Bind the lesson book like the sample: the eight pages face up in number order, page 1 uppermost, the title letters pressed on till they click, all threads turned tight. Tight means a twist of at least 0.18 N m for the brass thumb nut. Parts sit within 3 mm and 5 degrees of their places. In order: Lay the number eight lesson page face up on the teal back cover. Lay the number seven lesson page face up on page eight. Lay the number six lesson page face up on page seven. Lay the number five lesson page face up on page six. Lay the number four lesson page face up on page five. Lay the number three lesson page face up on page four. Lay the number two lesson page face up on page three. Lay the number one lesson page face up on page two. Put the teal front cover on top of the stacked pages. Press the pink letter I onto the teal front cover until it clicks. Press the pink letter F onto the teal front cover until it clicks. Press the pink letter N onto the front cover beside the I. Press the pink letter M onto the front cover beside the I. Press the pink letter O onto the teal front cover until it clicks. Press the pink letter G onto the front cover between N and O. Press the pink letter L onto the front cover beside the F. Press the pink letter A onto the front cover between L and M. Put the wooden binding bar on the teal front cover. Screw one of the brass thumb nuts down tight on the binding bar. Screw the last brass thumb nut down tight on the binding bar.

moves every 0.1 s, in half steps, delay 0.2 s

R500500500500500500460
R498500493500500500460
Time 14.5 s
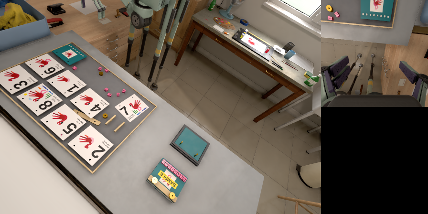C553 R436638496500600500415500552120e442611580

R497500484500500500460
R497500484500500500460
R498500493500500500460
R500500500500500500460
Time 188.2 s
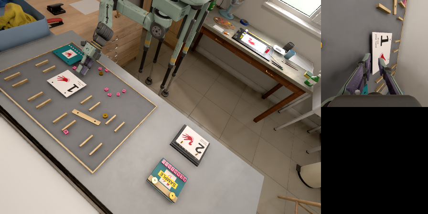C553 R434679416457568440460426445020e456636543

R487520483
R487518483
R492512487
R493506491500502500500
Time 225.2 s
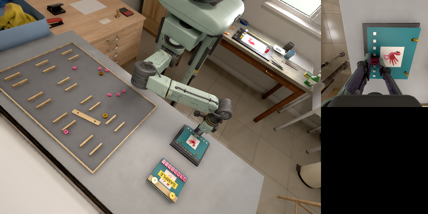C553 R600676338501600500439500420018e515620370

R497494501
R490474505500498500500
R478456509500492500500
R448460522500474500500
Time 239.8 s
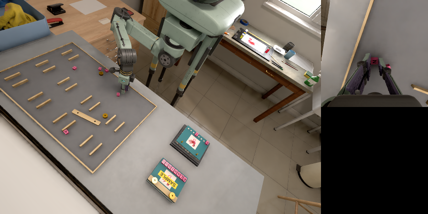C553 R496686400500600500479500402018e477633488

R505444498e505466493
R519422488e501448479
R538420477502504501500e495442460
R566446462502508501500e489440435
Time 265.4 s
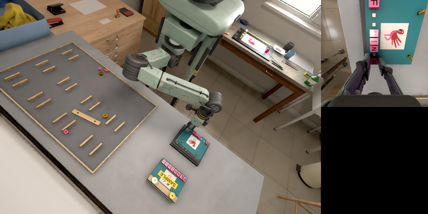C553 R590677345499600500438500421030e506617378

R481458510500498500500
R453462530500494500500
R428478549501490498500e433498559
R414492557501488498500e422508572
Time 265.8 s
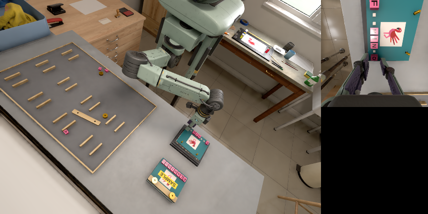C553 R587670347500600500439500421030e501614382

R408498561500488500503e421516580
R406502562502486501500e421526586
R406504562502486501500e427530591
R406504562502486501500e432536597
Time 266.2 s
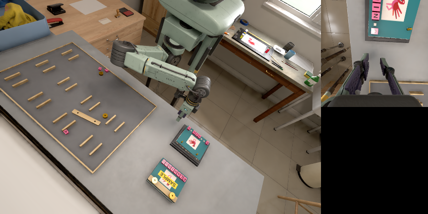C553 R569669359500600499446500416034e485618399

R408502561502488501500e439540601
R408502561502488501500e450522618
R408502561502486501500e460510632
R406502562501486503500e470500644
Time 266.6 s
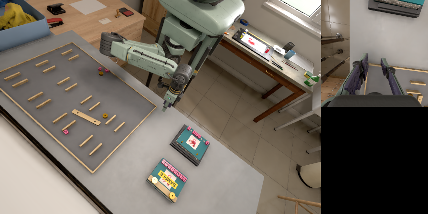C553 R550669372501600500454500411033e472625421

R408502561499488502500e484502647
R408502561502488501500e497498652
R406502562502486501503e510504652
R409502559502486501500e523500644
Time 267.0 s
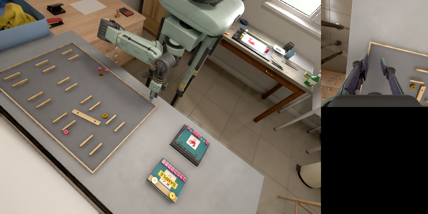C553 R531670385500600499463500407033e468625453

R409504559502488501500e532504637
R408502561502488501500e545498626
R406502562499486502500e555498621
R409502559499486502500e558494605
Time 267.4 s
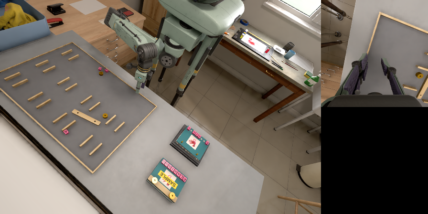C553 R512670398501600500472500404036e475627482

R407502560502488501500e558492593
R407502560502488501500e560484576
R407500560501486503503e551496565
R407502560499486502500e547498553
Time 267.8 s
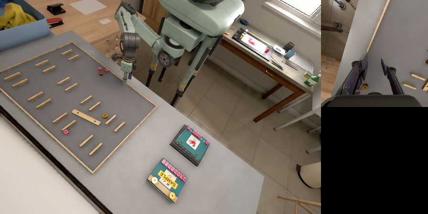C553 R490671413501600500482500402036e488626502

R407502560500486500500e542494543
R407502560501488503500e531504532
R407502558501488503500e520510522
R410506557501488503500e522490516
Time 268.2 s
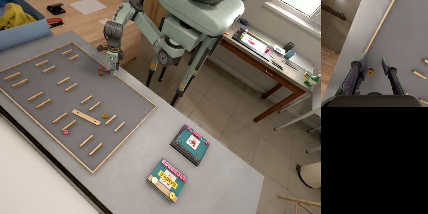C553 R471671426501600500492500400040e497626511

R418514552500488500500e517490512
R448528533499492502500e506506506
R477540511e499520504
R496530501e499512502
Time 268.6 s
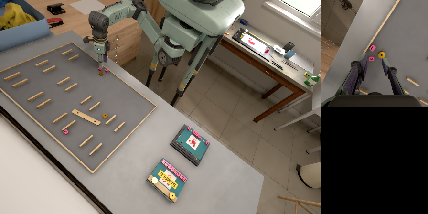C553 R455674437501600500499500400040e500626514

Re500502500
R501500498
hold
hold
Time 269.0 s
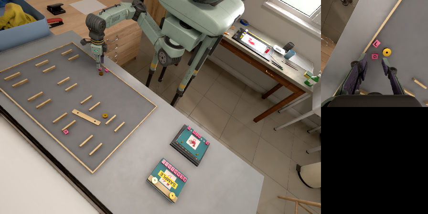C553 R455678437500600500499500400040e500628515

hold
R500500500500500500486
hold
hold
hold
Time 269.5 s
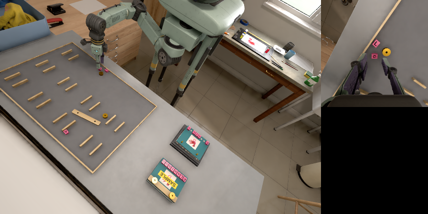C553 R455678437500600500499500400036e500628515

hold
hold
R500504500
R498516499
R496530499503500499500
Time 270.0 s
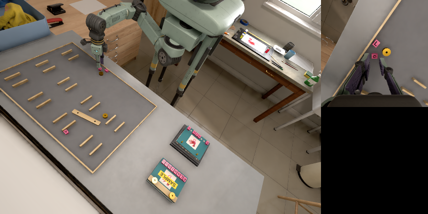C553 R455678437500600500499500400025e500628515

R496536499
R498530499500500500475
R504518501
R506504500
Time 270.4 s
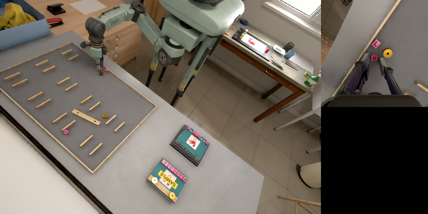C553 R454684437501600501500501400025e499631515

R504500499
hold
hold
hold
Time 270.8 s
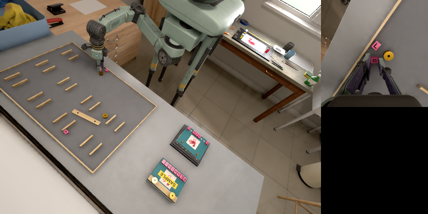C553 R455685437500600501499501400019e499632515

hold
R503472499
R506444496e504466495
R522422486502502501500e503452491
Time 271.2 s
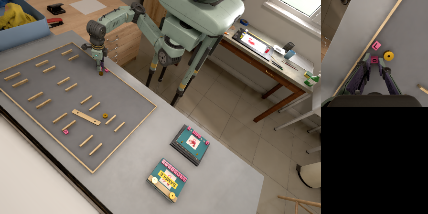C553 R455683437500600500499500400018e499631515

R539420474502504501500e501450485
R567446456500508500500e498458482
R586480443501512498500e493468483
R597498437501514498500e487470476
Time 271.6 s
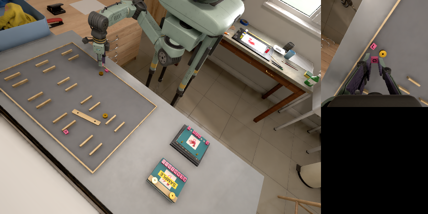C553 R461669433499600501497501400018e500621512

R597502437499514497500e485468471
R597502437499514497500e482464466
R597502435498512499500e465482454
R597502437498512499500e454496444
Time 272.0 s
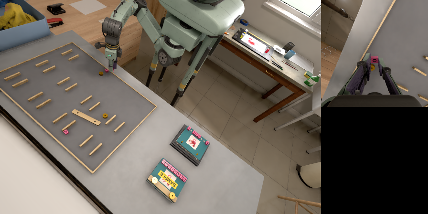C553 R483668418500600501486501401018e497614506

R598502433499514497500e444500429
R597500437499514497500e445498417
R600500433501514498500e436502399
R597500437500514500500e440502388
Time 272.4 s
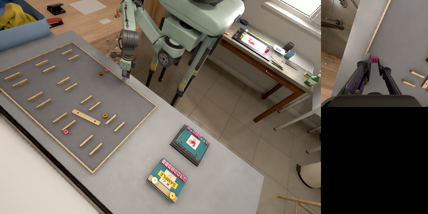C553 R501668406500600501478501402018e486612492

R595502436498514499500e449502374
R597502435498514499500e454506359
R598500433499512497500e464514345
R598500433499512497500e481512338
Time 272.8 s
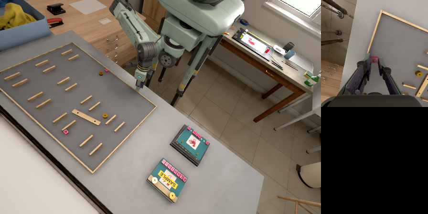C553 R523668391499600501468501405018e475612466

R597500435501514498500e498504342
R597500435500514500500e514504341
R597500435498514499500e529500351
R598502433498514499500e541506355
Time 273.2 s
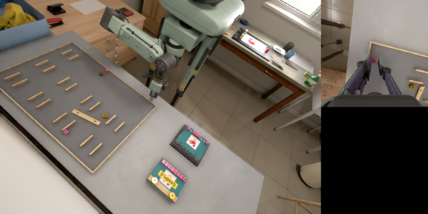C553 R541668379500600502460502408018e473613432

R595500434498514499500e550504369
R598500433498512499500e559516370
R597500435498512499500e569508384
R597502437498514499500e576500400
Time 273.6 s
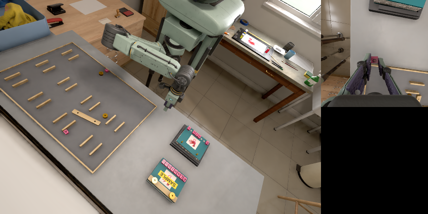C553 R561668365500600502451501413018e484614403

R597500435498514499500e581512402
R595500434498514499500e583516410
R588504438498512499500e580506429
R565516453498510499500e561502454
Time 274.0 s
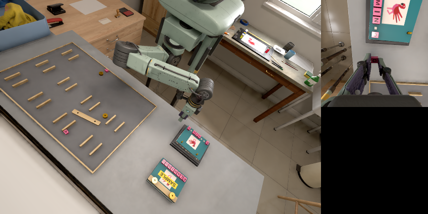C553 R581668351500600502443501418018e500616382

R540526472
R514522486
hold
hold
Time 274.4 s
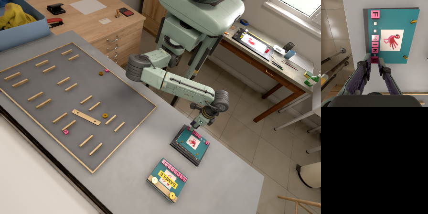C553 R594672343500600501439501421018e509617375

hold
hold
R499508502
R499514502498502499500
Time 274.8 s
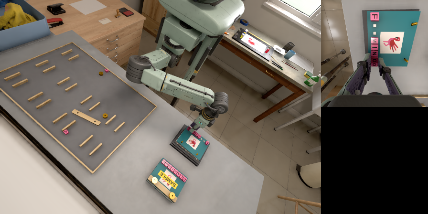C553 R593672343500600501439501421018e509617375

R497514501
R498508499
R498510499
R498516499
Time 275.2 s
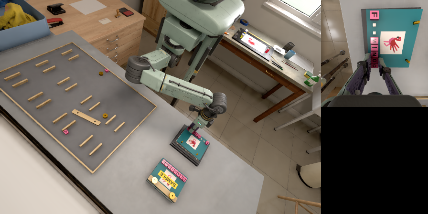C553 R593675343500600500438500422018e508618375

R498528499
R498540499
R498540499
R498540499
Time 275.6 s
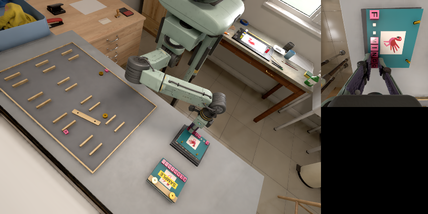C553 R593675343501600500438500422018e508619375

hold
hold
R500520500
R500504500502500501510e499496502
R500502500502500501509e499494502
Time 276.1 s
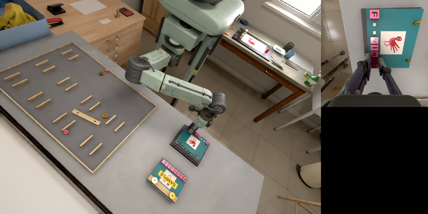C553 R593675343500600500438500421018e508619375

R500502500e499494502
hold
R500498500
R500492500
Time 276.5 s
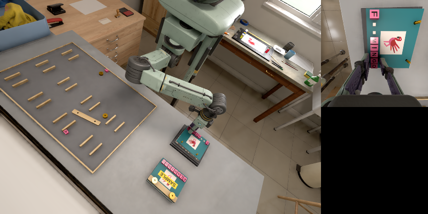C553 R593675343500600500438500421028e509618375

R500486500
R504488501
R508492503
hold
